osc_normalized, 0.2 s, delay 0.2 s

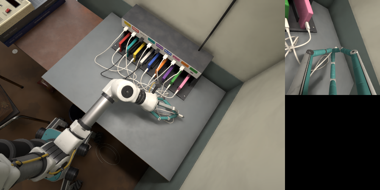R 413 -614 56, 10 -84 -54, -87 -34 36, 0, tips 0 -6 199, 3 2 197, -5 5 200. Base. Camera 180 -464 841, 32 3 -95, 33 -94 8

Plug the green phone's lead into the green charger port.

[0.007, 0.000, 0.055, 0.010, -0.104, 0.078, 1.00, 0.000, 0.000, 0.000, 0.000, 0.000, 0.000, 0.000, 0.000, 0.000, 0.000, 0.000, 0.000]
